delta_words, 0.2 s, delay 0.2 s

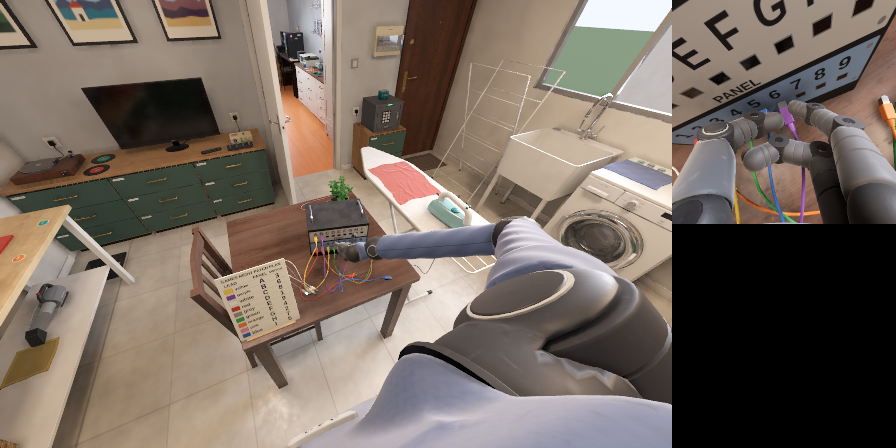R 42 918 782, -11 71 69, 93 32 -19, 0, tips 0 -12 167, 15 14 177, -15 -25 119. Base. Camera 1737, 0 69 72, 100 0 0

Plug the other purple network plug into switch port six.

R away 2 tipleft 1t500509495i499485494m500500500 B500500500
